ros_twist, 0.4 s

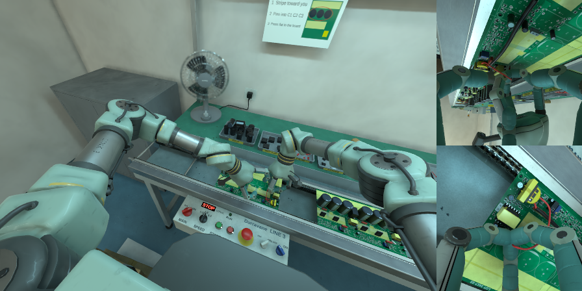R 544 -13 83, -27 0 -96, -12 99 3, 0, tips 0 -3 134, 5 5 134, -5 5 134. L 509 59 136, 30 -60 -74, 60 72 -34, 54, tips 0 36 137, 30 -18 137, -30 -18 137. Base. Head 22 42. Camera 104 76 684, 68 26 -68, 38 -93 3

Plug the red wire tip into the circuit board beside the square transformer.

right_twist: {linear: {x: 0.000, y: 0.000, z: 0.007}, angular: {x: 0.00, y: 0.00, z: 0.00}}
right_gripper: {position: 0.000}
right_thumb: {thumb_x: 0.000, thumb_y: -0.081, thumb_z: 0.057}
right_index: {index_x: 0.079, index_y: 0.046, index_z: 0.088}
right_middle: {middle_x: -0.081, middle_y: 0.046, middle_z: 0.089}
left_twist: {linear: {x: 0.000, y: 0.000, z: 0.000}, angular: {x: 0.00, y: 0.00, z: 0.00}}
left_gripper: {position: 0.055}
left_thumb: {thumb_x: 0.000, thumb_y: 0.000, thumb_z: 0.000}
left_index: {index_x: 0.000, index_y: 0.000, index_z: 0.000}
left_middle: {middle_x: 0.000, middle_y: 0.000, middle_z: 0.000}
cmd_vel: {linear: {x: 0.000, y: 0.000}, angular: {z: 0.000}}
head: {pan: 0.00, tilt: 0.00}
